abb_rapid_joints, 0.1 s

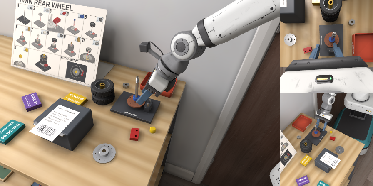R joints 20 20 113 17 19 154, 605 -178 84, 47 -7 -88, -15 -99 0, 44. Torso joints 317. Camera 553 304 492, 10 -77 -63, -99 -17 4
MoveAbsJ [20.3,20.5,113.2,17.1,19.2,153.6], vmax, fine, tool0;
g_MoveTo 44.2;
Set_torso [317.2];

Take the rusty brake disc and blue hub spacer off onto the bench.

MoveAbsJ [21.7,22.3,110.7,14.6,19.6,157.4], vmax, fine, tool0;
